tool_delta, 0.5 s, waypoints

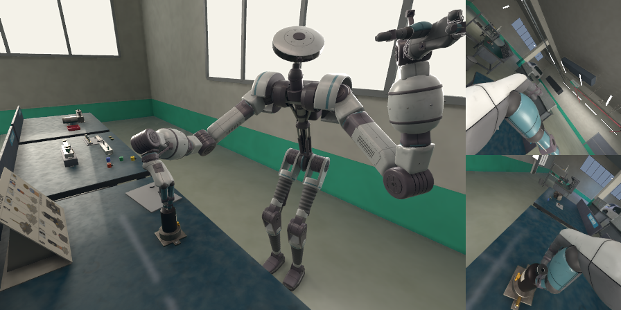R -255 507 814, 1 100 1, 55 1 -84, 14, tips 21 33 153, 23 80 155, 9 55 79. L 407 -73 603, -89 2 -46, -46 13 88, 119, tips 21 13 152, 30 -130 154, 6 -130 154. Base. Camera 667, 0 35 94, 100 0 0

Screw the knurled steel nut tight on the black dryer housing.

R500500508500500500486t502512497i501489497m500501499 L500500500 B500500500
